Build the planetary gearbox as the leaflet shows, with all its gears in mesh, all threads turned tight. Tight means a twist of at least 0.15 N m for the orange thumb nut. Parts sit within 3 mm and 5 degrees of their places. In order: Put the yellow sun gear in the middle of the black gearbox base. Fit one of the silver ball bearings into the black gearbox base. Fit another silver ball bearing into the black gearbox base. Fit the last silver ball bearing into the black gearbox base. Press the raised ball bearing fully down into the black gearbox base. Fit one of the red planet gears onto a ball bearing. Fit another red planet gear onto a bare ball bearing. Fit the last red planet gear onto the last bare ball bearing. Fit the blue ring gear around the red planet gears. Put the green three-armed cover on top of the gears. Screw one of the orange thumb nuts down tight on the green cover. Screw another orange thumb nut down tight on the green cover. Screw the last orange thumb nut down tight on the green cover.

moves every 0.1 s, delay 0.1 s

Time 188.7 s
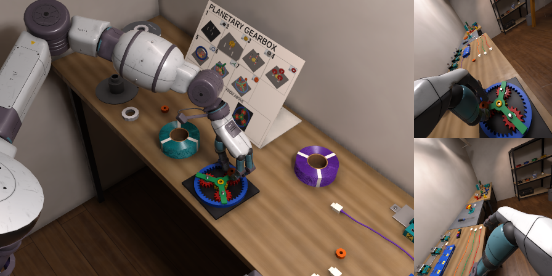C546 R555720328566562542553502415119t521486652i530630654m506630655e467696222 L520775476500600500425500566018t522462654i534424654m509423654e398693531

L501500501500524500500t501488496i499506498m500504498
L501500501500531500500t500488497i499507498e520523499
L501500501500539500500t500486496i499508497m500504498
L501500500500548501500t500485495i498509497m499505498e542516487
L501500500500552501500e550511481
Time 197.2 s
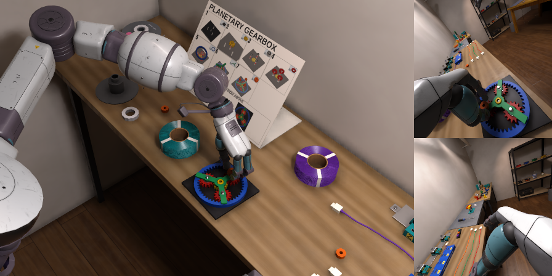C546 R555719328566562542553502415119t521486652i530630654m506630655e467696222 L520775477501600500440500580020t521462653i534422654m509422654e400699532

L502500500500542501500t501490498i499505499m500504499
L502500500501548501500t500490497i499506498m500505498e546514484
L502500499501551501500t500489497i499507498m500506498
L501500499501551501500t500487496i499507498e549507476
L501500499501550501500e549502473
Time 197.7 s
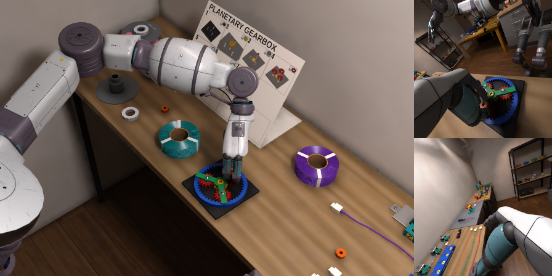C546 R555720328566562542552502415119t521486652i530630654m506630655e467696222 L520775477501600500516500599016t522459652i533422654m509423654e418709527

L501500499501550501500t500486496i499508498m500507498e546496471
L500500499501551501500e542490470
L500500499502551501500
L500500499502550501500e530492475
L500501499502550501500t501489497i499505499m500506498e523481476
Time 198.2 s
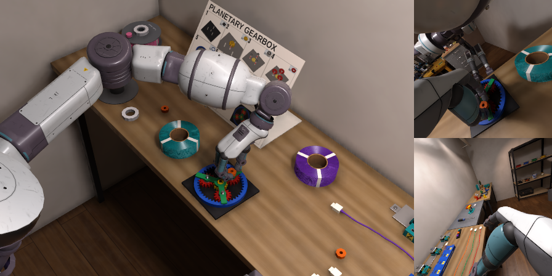C546 R555720328566562542552502415119t521486652i530630654m506630655e467696222 L520775476501600498587500549016t521459652i533423654m509423654e439708514

L499500499502551500500t500496499i500501499m500502499e517474479
L499499499502548500500t501500500i500499500m500499500e511468481
L499498500502530501500t500501500
L500495501502509501500i500499500m500498500e502486493
L500497502501482500500t499500500i500499500e499498500
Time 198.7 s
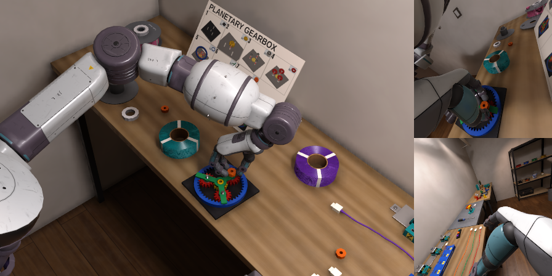C546 R555720328566562542553502415119t521486652i530630654m506630655e467696222 L520775476499600499598500480020t522462653i534422654m509422654e446697505

L500498502500462499500t500501499i500497500m500497500
L500500502500451500500t500504499i500496500m500495500e489507512
L500500502499449500500t500505500i500496500
L501499501499449500500e479503519
L500499501499449500500t500503501
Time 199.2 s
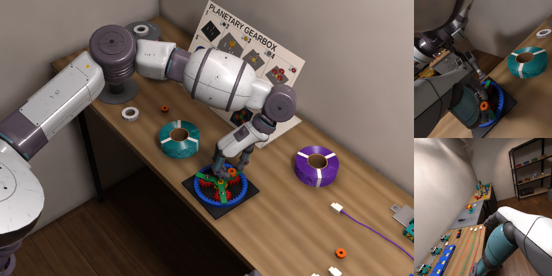C546 R555720328566562542553502415119t521486652i530630654m506630655e467696222 L520774476500600500587500548028t521465652i534418654m509417654e442698509

L500499501499449500500m500499501
L499500501499449499500i500499501
L499501501499449499500
L499500501499449499500e450508530
L499500500499450499500
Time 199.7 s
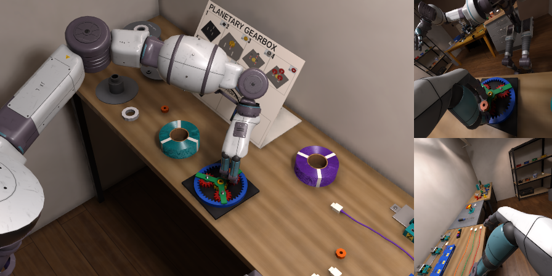C546 R555720328566562542553502415119t521486652i530630654m506630655e467696222 L520775477500600501516499599032t521468653i534416655m509416655e425701522

L499500500499450498500
L499501500499452498500
L499500499498455498500e460482510
L499499499498468498500
L499498499499485498500
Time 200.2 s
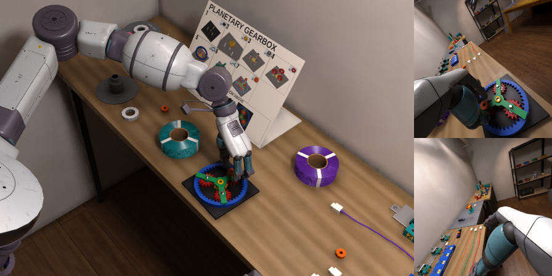C546 R555720328566562542553502415119t521486652i530630654m506630655e467696222 L520775477500600501438499578031t521468653i534416655m509416655e403698530

hold
L501501500
hold
L500500500
Lt500498500i500504499m500503499
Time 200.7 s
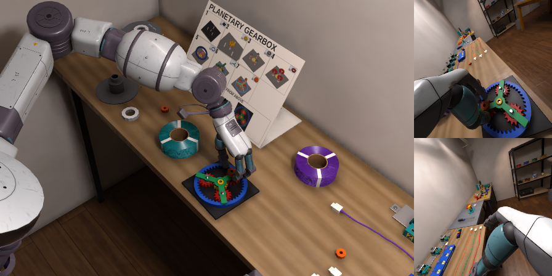C546 R555720328566562542553502415119t521486652i530630654m506630655e467696222 L520775477501600500432500574031t521468653i534416655m509416655e399695531

L500501500500500501500t500495500i500507499m500506499
L500502500m500505500e502507501
L500502500t500496500i500504500m500504500e500512503
L500502501500501500500t500496500i500503500m500504500e498509503
L500500501500503500500t500496500i500499500e501505501
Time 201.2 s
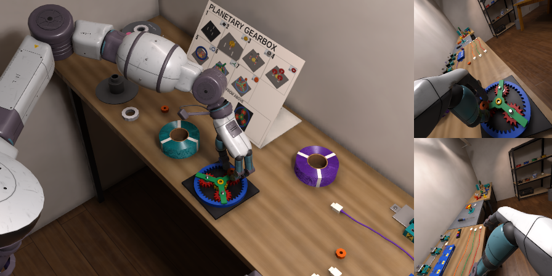C546 R555720328566562542553502415119t521486652i530630654m506630655e467696222 L520775477500600500432500574021t521463653i534423654m509422654e399698531

L500500500500510500500t500498500i500501500m500501500
L501501500500524500500t501494498i499504499m500502499
L501501501500537500500t501490497i499507498m500504498e529518494
L501501500500546501500t501489497i499507498
L501500500500549501500t501489497i499508498m499505498e546512483
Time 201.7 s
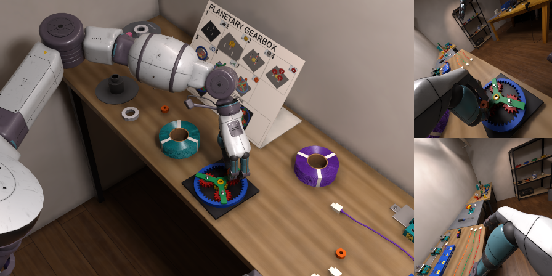C546 R555720328566562542553502415119t521486652i530630654m506630655e467696222 L520776477501600500466500594016t522460653i534422655m509424654e405704531

L501500499501550501500t501487496i498509497m499506497e550506478
L501500499501551501500
L501500499501551501500t501486496i498510497m500507498e547503473
L501500499501550501500e543493471
L500500499502550501500e539488471
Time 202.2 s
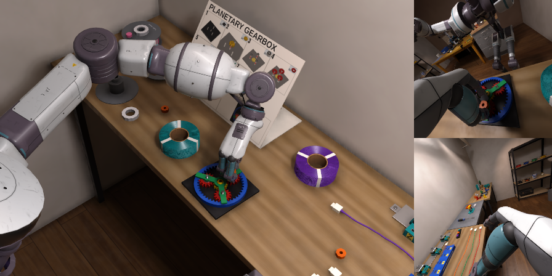C546 R555720328566562542552502415119t521486652i530630654m506630655e467696222 L520776477501600499553500585015t521459653i533423654m508425653e429709521

L500500499502551501500e533490473
L500500500502551501500
L500500500502550500500t501490497i499506498m500504498e520487480
L500500499502550500500t500498500i500501500m500501500e514470479
L499499500502544500500t500501500i500499500m500499500e509469483
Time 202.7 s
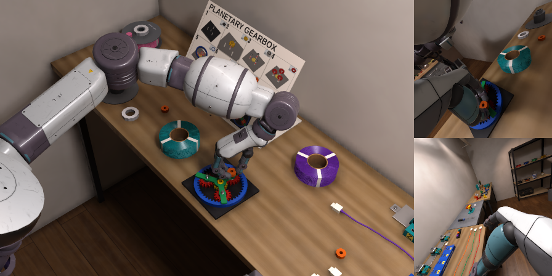C546 R555720328566562542553502415119t521486652i530630654m506630655e467696222 L520776476501600499599499511015t521460653i533424654m509425654e444705509

L499496500502526501500
L500495501502503500500i500499500m500499500
L500497501501478500500t500500499i500499500m500499500e497500502
L500499501500459500500t500503500i500496500m500496500
L501500502500451500500t500506500i500495500m500493500e489508512
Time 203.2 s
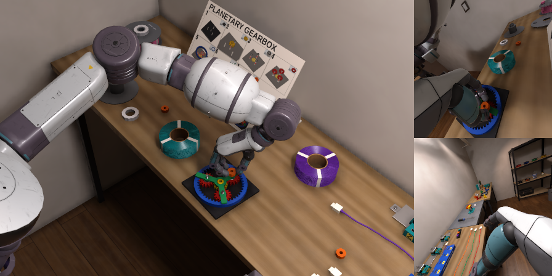C546 R555720328566562542553502415119t521486652i530630654m506630655e467696222 L520774476500600501600500500019t521462653i534422655m508424654e446697505

L501500502500449500500i500495500e484506516
L500499501499449500500e476504521
L500499501499449499500t501501500m500498500e469502525
L499500501499449499500
L499500501499449499500e457512532
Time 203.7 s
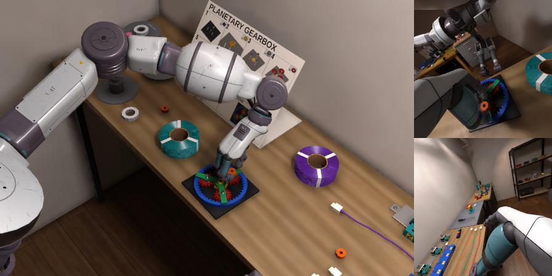C546 R555720328566562542553502415119t521486652i530630654m506630655e467696222 L520774477500600502562499578030t521467653i534417655m509417654e437699514

L499501501498449499500
L500501501498449499500e451501527
L500500500498449499500
L499500499499450499500e454486517
L499501500499451499500
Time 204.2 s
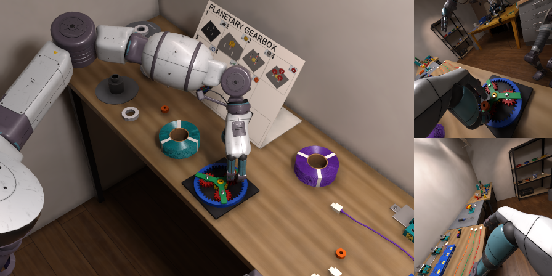C546 R555720328566562542553502415119t521486652i530630654m506630655e467696222 L520775477499600501477498597031t521467653i534416655m509416654e414701527

L499500500499456498500e463477507
L499500499499472498500
L500499499499489498500
hold
hold
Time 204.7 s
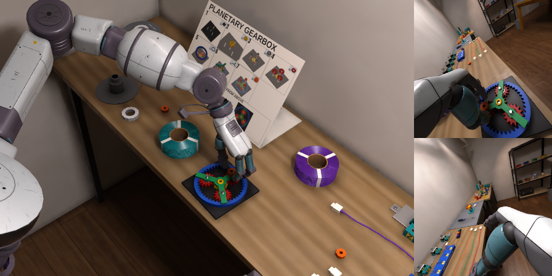C546 R555720328566562542553502415119t521486652i530630654m506630655e467696222 L520775477500600500432500573031t521467653i534416655m509416654e400692530

hold
hold
L499500500t500497500i500503500m501502500
L499501500t500496500i500505500m501504500e498504502
Le498508503
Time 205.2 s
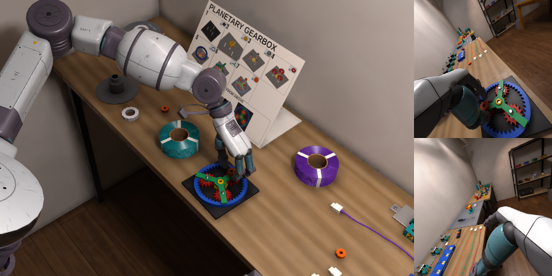C546 R555720328566562542553502415119t521486652i530630654m506630655e467696222 L520775477500600500432500574028t522466653i534418655m509417654e400693530

Lt500497500i500505500m500504500
L500501500500503500500t500497500i500504500m500504500e500511503
L500499500500508500500m500504500e504516503
L500501501501520500500t500497501i500499500
L501501501501532500500t500498500i500502500m499500500
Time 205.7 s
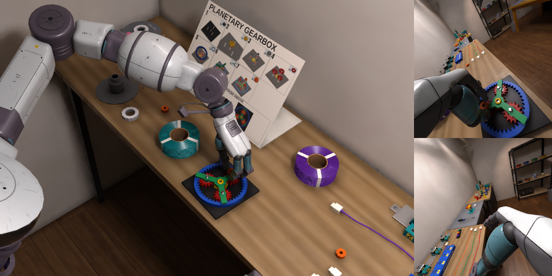C546 R555720328566562542553502415119t521486652i530630654m506630655e467696222 L520775477500600500439500579019t522462653i534423655m509423654e400698531

L501501500500541501500t500492497i499506498m499503498
L501501500500546501500t501486495i499510497m499506497e544517486
L501501500500550501500t501486495i498510497m500507497
L501500499500551501500t501486496m500507498e549505477
L501500499501550501500i498510497
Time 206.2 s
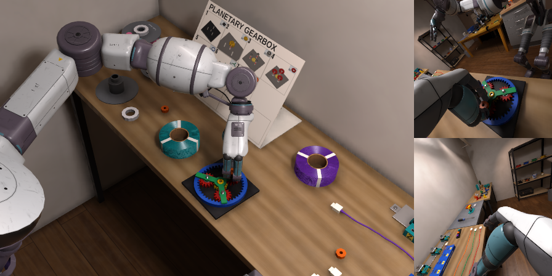C546 R555720328566562542552502415119t521486652i530630654m506630655e467696222 L520776477501600500513500599015t521459652i534424655m509424653e417708527

L501500499502550501500e544497472
L501500499502550501500e543491470
L501500499502550501500e536488472
L500500499502550501500
L500500499502550501500t502488497i499507498m500505498e524484476
